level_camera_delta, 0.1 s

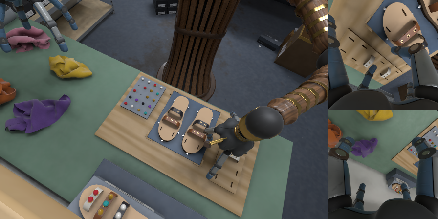R -380 392 442, -3 96 -28, 80 -14 -58, 195, tips 0 -110 179, 109 0 179, 0 109 179, -109 0 179. L 273 638 144, 1 100 3, -89 -1 47, 68, tips 0 44 178, 143 0 160, 0 -44 179, -142 0 160. Camera 743, 5 91 42, 100 -6 0

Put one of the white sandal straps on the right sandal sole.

R500500500t500500500m500500500 L540501476501500498502t500501501i503500498m500498501r497500498
